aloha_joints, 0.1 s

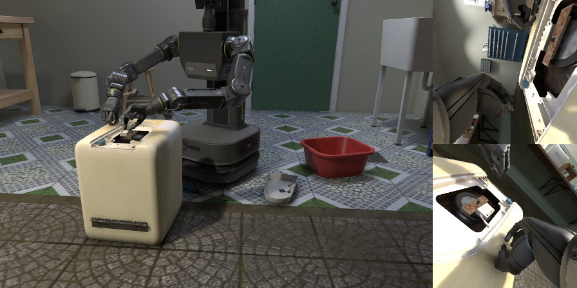R joints 60 25 -66 79 45 -58 26, 636 -65 403, 5 2 -100, 90 43 5, 10, tips 14 24 90, 15 56 92, 5 36 62, -8 34 55, -18 33 50. L joints 50 25 -43 65 73 -25 -68, 739 141 451, 74 -2 -68, -35 85 -41, 2, tips 12 -32 105, 20 -47 105, 5 -47 105, -8 -34 55, -18 -33 50. Torso joints 238. Base. Camera 1527 1063 779, -78 -54 -31, -57 82 0
[0.881, 0.442, -0.750, 1.128, 1.279, -0.441, -1.186, 0.03, 0.012, -0.032, 0.105, 0.020, -0.047, 0.105, 0.005, -0.047, 0.105, -0.008, -0.034, 0.055, -0.018, -0.033, 0.050, 1.051, 0.442, -1.144, 1.387, 0.789, -1.007, 0.456, 0.12, 0.014, 0.024, 0.090, 0.015, 0.056, 0.092, 0.005, 0.036, 0.062, -0.008, 0.034, 0.055, -0.018, 0.033, 0.050, 0.238, 0.000, 0.000, 0.000]

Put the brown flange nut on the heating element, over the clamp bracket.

[0.881, 0.441, -0.750, 1.126, 1.280, -0.442, -1.187, 0.03, 0.012, -0.031, 0.104, 0.020, -0.047, 0.105, 0.005, -0.047, 0.106, -0.008, -0.034, 0.056, -0.018, -0.033, 0.050, 1.049, 0.440, -1.146, 1.383, 0.787, -1.003, 0.457, 0.08, 0.015, 0.028, 0.090, 0.016, 0.051, 0.092, 0.005, 0.036, 0.062, -0.008, 0.034, 0.055, -0.018, 0.033, 0.050, 0.238, 0.000, 0.000, 0.000]
